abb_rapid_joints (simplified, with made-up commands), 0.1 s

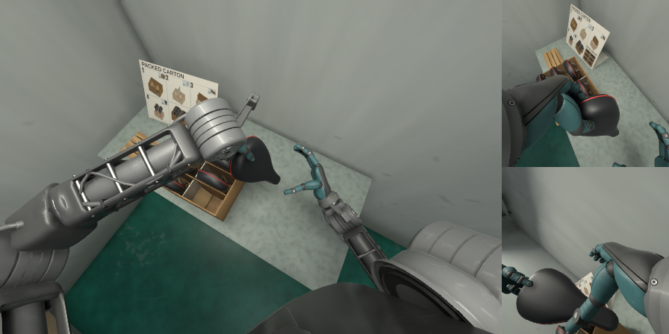R joints -55 1 11 132 154 -27 -63, 330 -242 360, 71 70 5, 68 -70 21, 96, tips 15 -27 115, 21 122 115, 4 120 117, -13 121 113. L joints 83 12 -80 107 70 -93 124, 405 -123 448, -29 -43 -85, -82 -35 46, 29, tips 15 -24 124, 24 -67 125, 7 -68 125, -10 -42 56. Torso joints 458. Base. Head -30 68. Camera 209 -29 897, 32 -19 -93, -50 -86 0
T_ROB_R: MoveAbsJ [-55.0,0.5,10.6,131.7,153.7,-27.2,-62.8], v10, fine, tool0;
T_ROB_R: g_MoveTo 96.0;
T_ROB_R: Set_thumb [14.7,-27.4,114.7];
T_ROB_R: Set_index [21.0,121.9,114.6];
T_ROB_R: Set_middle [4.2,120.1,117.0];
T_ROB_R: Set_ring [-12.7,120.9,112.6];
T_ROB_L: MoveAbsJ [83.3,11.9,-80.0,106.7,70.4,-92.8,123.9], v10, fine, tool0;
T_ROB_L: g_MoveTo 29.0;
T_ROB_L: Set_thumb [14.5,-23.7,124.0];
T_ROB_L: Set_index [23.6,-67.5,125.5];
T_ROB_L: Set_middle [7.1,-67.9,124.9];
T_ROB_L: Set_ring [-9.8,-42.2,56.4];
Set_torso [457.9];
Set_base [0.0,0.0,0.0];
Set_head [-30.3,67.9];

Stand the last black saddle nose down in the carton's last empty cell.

T_ROB_R: MoveAbsJ [-53.2,0.0,14.2,126.6,152.9,-31.8,-60.0], v300, fine, tool0;
T_ROB_R: Set_thumb [15.3,-26.8,114.7];
T_ROB_R: Set_index [21.3,120.5,114.9];
T_ROB_R: Set_middle [4.4,120.1,117.1];
T_ROB_R: Set_ring [-12.6,121.0,112.5];
T_ROB_L: MoveAbsJ [85.4,15.7,-78.9,109.6,71.6,-91.6,114.3], v200, fine, tool0;
T_ROB_L: g_MoveTo 14.4;
T_ROB_L: Set_thumb [19.1,-61.5,108.6];
T_ROB_L: Set_index [21.4,-46.2,117.5];
T_ROB_L: Set_middle [5.7,-48.0,116.8];
T_ROB_L: Set_ring [-9.7,-41.5,56.8];
Set_base [0.1,0.2,0.0];
Set_head [-30.4,67.9];
